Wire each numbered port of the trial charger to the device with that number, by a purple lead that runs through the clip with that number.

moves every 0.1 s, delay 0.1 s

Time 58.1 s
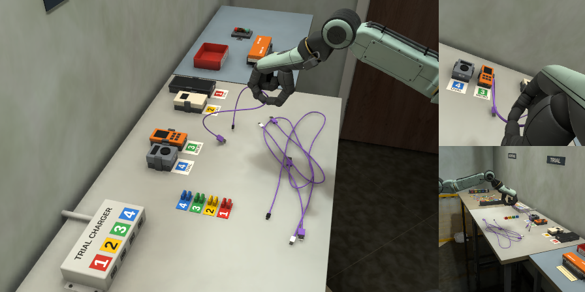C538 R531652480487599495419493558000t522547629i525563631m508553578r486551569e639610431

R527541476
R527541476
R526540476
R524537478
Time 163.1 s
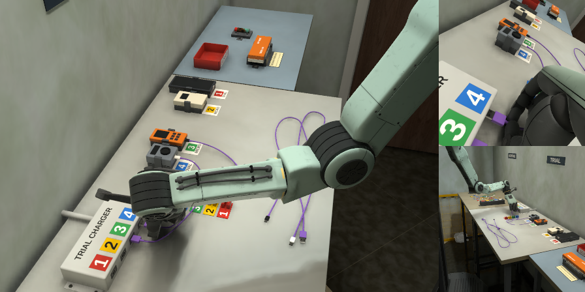C538 R466689414484599501530504595000t522547630i525563631m509554577r487551569e554626402

R496499500i501495497
R495499501t502506496i501494496
R495500501t502507496i501493496r500500499
Rt502508496m500500499
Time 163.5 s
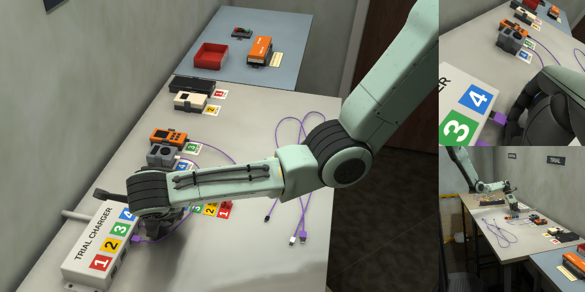C538 R465689414484599501530504595000t521547629i525563631m509554577r487551569e552625402

Rt503509495i502492495
Ri502491495
hold
R497499500
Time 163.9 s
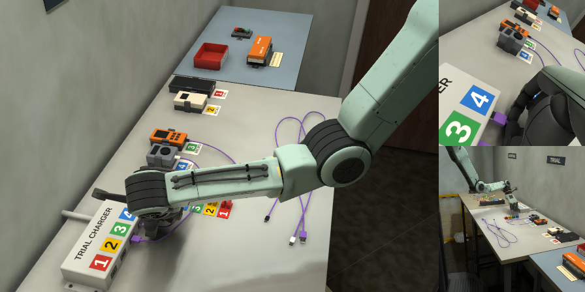C538 R464689414484599501530504595000t521547629i526563631m509554576r487551568e552625402

R495499501
R493499501
R492499501
R490499501
